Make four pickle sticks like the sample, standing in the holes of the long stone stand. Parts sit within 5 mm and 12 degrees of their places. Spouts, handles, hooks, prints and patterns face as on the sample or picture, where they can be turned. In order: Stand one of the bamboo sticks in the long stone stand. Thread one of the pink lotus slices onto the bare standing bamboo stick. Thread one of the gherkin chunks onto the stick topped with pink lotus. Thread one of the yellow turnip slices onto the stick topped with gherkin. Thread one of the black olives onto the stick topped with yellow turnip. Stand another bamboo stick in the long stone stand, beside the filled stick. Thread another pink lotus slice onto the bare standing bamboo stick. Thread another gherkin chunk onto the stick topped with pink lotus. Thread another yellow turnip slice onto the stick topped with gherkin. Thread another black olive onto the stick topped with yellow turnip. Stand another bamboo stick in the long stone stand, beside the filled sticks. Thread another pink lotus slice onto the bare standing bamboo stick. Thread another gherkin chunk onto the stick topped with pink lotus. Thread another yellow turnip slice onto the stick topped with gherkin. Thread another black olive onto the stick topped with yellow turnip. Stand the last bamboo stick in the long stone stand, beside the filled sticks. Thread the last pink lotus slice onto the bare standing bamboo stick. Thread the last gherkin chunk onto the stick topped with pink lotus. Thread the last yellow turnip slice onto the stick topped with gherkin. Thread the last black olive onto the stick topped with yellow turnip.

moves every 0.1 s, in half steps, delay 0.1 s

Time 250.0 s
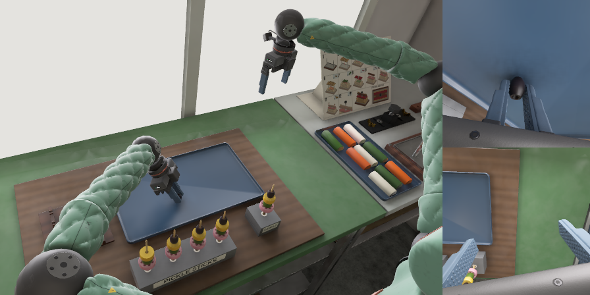C542 R562655500500600500573500569110e686620479 L492726431550587493514500599020e450643313

hold
L499496496
L501492497
L501480497
L501464497
L498442494
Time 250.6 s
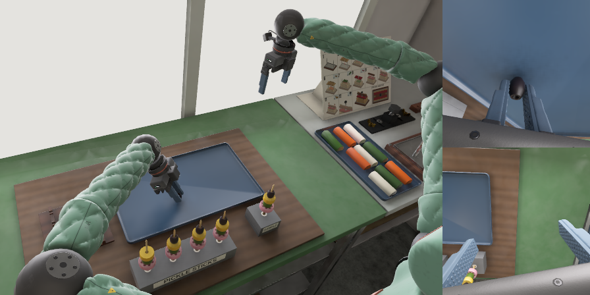C542 R562655500500600500573500569110e686620479 L492724431550587493514500599020e450643313

L498426489e507474496
L490416471e503470476
L482412449e499470455
L471426425e491482433
